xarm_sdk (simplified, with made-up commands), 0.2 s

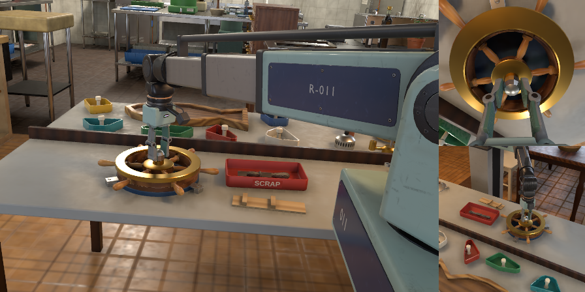R 501 -634 74, 0 0 -100, 59 81 0, 30. Base. Camera 288 393 500, 5 -93 -36, -100 -7 7
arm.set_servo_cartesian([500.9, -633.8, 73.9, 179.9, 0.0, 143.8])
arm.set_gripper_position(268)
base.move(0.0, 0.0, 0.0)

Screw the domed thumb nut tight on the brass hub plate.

arm.set_servo_cartesian([500.9, -633.8, 74.0, 179.9, 0.0, 143.7])
arm.set_gripper_position(366)
base.move(-0.1, 0.0, 0.0)
